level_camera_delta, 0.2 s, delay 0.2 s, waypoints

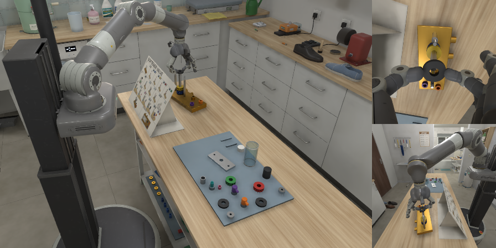R -38 759 1657, 0 100 0, 80 0 60, 35, tips 0 -30 158, 30 91 177, 0 28 161, -30 91 178. Base. Camera 936, 0 57 82, 100 0 0

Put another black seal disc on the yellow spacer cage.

R500515499500500500486t500509495i500501500m500488495r500500500 B500500500
